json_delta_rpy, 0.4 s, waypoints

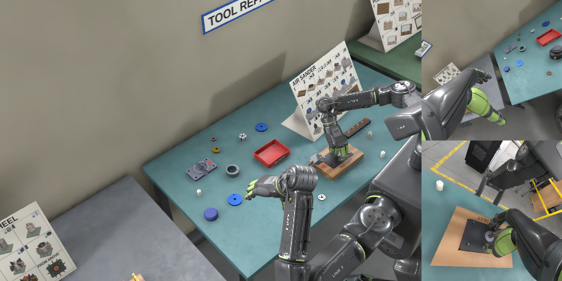R 400 -245 909, 0 1 -100, -91 41 0, 36, tips 15 21 124, 24 72 125, 6 72 125, -10 40 66, -22 40 59. L 291 341 1248, 0 0 -100, -100 0 0, 96, tips 15 12 123, 21 -106 124, 4 -106 125, -13 -107 122, -28 -104 102. Base. Camera -196 959 2266, 55 -47 -69, -72 -69 -10

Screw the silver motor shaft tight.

{"right": {"position": {"x": 0.7, "y": 0.9, "z": 0.3}, "rotation": {"roll": -0.1, "pitch": 0.2, "yaw": 50.1}, "thumb": {"thumb_x": 0.2, "thumb_y": -0.7, "thumb_z": 0.0}, "index": {"index_x": 0.0, "index_y": 0.4, "index_z": -0.1}, "middle": {"middle_x": 0.0, "middle_y": -0.1, "middle_z": 0.0}, "ring": {"ring_x": -0.1, "ring_y": -0.2, "ring_z": -0.2}, "little": {"little_x": 0.8, "little_y": -0.7, "little_z": 0.4}}, "left": {"position": {"x": -0.3, "y": 0.3, "z": 0.0}}, "base": {"forward": -0.1, "left": -0.1, "turn_left": 0.0}}
